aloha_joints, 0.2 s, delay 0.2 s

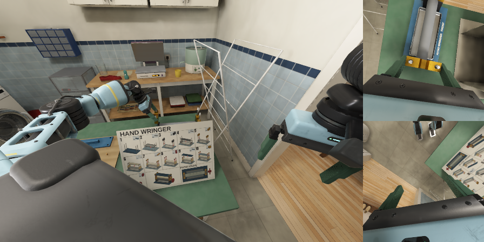R joints 102 29 -62 116 -76 115 -90, 347 -115 1193, 0 0 -100, 0 100 0, 110. L joints 85 57 -80 57 -70 69 -63, 575 460 979, 26 -41 -88, -84 -54 1, 82. Torso joints 505. Base. Head 27 40. Camera 106 39 1440, 68 35 -64, 45 -89 0
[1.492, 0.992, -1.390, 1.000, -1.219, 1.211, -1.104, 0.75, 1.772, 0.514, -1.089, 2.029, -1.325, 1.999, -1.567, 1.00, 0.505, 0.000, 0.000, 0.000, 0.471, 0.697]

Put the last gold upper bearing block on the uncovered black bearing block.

[1.414, 0.956, -1.384, 0.941, -1.203, 1.151, -1.165, 0.64, 1.771, 0.516, -1.089, 2.031, -1.324, 1.998, -1.568, 1.00, 0.506, 0.000, 0.000, 0.000, 0.471, 0.697]
